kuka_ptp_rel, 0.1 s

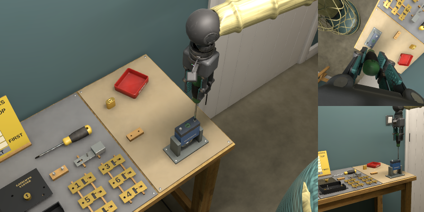R joints 122 11 83 108 -61 -82 -32, 531 187 292, 2 -1 -100, 83 56 1, 31. Torso joints 610. Camera -180 530 1262, 57 -18 -80, -31 -95 0

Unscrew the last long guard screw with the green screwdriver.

PTP_REL {A1 -1.76, A2 0.21, A3 1.61, A4 0.16, A5 -1.32, A6 -1.49, A7 -10.73}
GRIP(16.8)
SET_torso({t1 1.5})
